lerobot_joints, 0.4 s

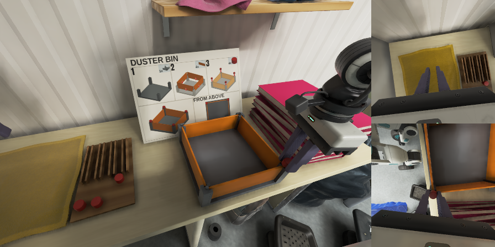R joints 107 86 -92 133 -79 100 -28, 299 -342 95, 0 0 -100, 97 -24 0, 24. L joints 130 57 -123 91 -77 80 29, 535 372 164, 25 1 -97, 2 -100 0, 20. Torso joints 212. Base. Head -15 42. Camera 151 -22 438, 72 -19 -67, -26 -97 0
{"right_j1.pos": 106.7, "right_j2.pos": 86.2, "right_j3.pos": -91.6, "right_j4.pos": 133.5, "right_j5.pos": -78.6, "right_j6.pos": 100.2, "right_j7.pos": -27.8, "right_grip.pos": 19, "left_j1.pos": 130.4, "left_j2.pos": 57.2, "left_j3.pos": -123.0, "left_j4.pos": 90.6, "left_j5.pos": -76.5, "left_j6.pos": 79.5, "left_j7.pos": 29.0, "left_grip.pos": 16, "t1.pos": 211.8, "forward.pos": 0.0, "left.pos": 0.0, "turn_left.pos": 0.0, "pan.pos": -15.1, "tilt.pos": 42.1}

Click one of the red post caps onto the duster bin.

{"right_j1.pos": 107.0, "right_j2.pos": 86.1, "right_j3.pos": -91.3, "right_j4.pos": 133.3, "right_j5.pos": -78.1, "right_j6.pos": 100.7, "right_j7.pos": -27.7, "right_grip.pos": 23, "left_j1.pos": 130.4, "left_j2.pos": 57.2, "left_j3.pos": -123.0, "left_j4.pos": 90.6, "left_j5.pos": -76.5, "left_j6.pos": 79.5, "left_j7.pos": 29.0, "left_grip.pos": 16, "t1.pos": 211.8, "forward.pos": -0.1, "left.pos": -0.1, "turn_left.pos": 0.0, "pan.pos": -15.0, "tilt.pos": 42.0}
